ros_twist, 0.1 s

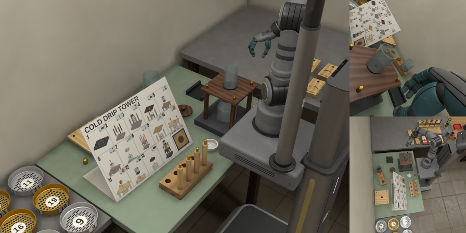R 262 -226 295, 8 4 -100, 88 47 9, 25, tips 13 20 105, 20 58 105, 5 58 106. Base. Camera -425 1202 1237, 48 -61 -63, -79 -61 -1

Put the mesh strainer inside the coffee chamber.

twist: {linear: {x: -0.018, y: -0.055, z: -0.212}, angular: {x: 0.04, y: -0.11, z: -0.66}}
gripper: {position: 0.026}
thumb: {thumb_x: 0.000, thumb_y: 0.000, thumb_z: 0.000}
index: {index_x: 0.000, index_y: 0.000, index_z: 0.000}
middle: {middle_x: 0.000, middle_y: 0.000, middle_z: 0.000}
cmd_vel: {linear: {x: 0.000, y: 0.000}, angular: {z: 0.00}}
